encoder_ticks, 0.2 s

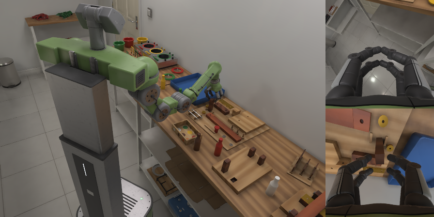R joints 20 30 38 54 131 135 36, 646 -393 111, 25 -7 -97, 28 96 1, 34, tips 19 -25 147, 18 25 147, -18 25 147, -18 -25 147. L joints 31 -23 57 112 46 -126 104, 460 419 184, 62 35 -70, 12 -93 -35, 0, tips 18 9 141, 18 -3 143, -18 -6 142, -18 6 142. Torso joints 666. Base. Camera -671 -682 961, 72 37 -59, 48 -88 4
2272,2386,2483,2658,3536,3588,2463,34,19,-25,147,18,25,147,-18,25,147,-18,-25,147,2403,1788,2698,3320,2566,618,3226,0,18,9,141,18,-3,143,-18,-6,142,-18,6,142,666,0,0,2048

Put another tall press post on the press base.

2272,2383,2475,2664,3544,3575,2472,34,19,-25,147,18,25,147,-18,25,147,-18,-25,147,2403,1788,2698,3320,2566,619,3226,5,18,14,143,18,-7,145,-18,-9,144,-18,9,144,666,0,0,2048
